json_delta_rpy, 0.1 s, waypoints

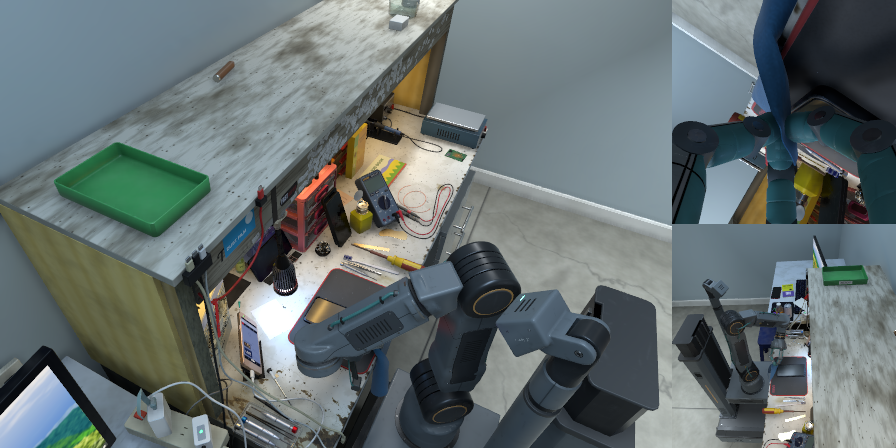R 251 -10 793, -16 -73 -67, 99 -8 -14, 0, tips 0 -8 144, 7 3 142, -5 0 142. Camera 93 568 1689, 30 -67 -68, -89 -45 4

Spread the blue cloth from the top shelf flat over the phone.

{"arm": {"position": {"x": 21.1, "y": 62.6, "z": 6.1}, "rotation": {"roll": 3.4, "pitch": 3.1, "yaw": 5.0}, "grip": 0.22, "thumb": {"thumb_x": 0.0, "thumb_y": 25.8, "thumb_z": -19.9}, "index": {"index_x": -27.3, "index_y": -15.1, "index_z": -25.4}, "middle": {"middle_x": 30.4, "middle_y": -14.5, "middle_z": -28.1}}}
